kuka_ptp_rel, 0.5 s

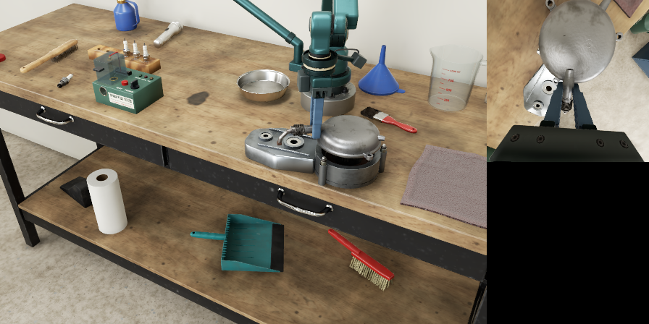R joints -25 27 87 0 65 80, 302 97 107, 1 1 -100, 82 58 1, 17. Camera 1181 468 694, -69 -44 -58, -52 85 -3

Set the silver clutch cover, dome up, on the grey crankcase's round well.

PTP_REL {A1 0.78, A2 1.11, A3 -0.13, A4 1.29, A5 -0.69, A6 -1.83}
GRIP(0.3)
